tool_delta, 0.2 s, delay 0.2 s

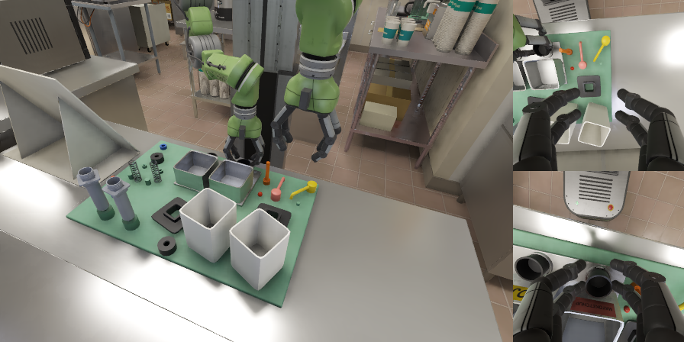R -18 477 623, 0 100 -1, 99 0 -12, 34, tips 18 -25 147, 18 25 147, -18 26 147, -18 -26 147. L 106 300 442, 0 100 0, 89 0 -45, 53, tips 18 35 147, 18 -35 146, -18 -35 146, -18 35 146. Base. Camera 1353, 3 64 77, 100 -4 0

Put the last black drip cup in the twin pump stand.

R500498500500500500501t500500500i500500500m500488497r500511497 L500500500500500500499t500500500i500500500m500500500r500500500 B500500500
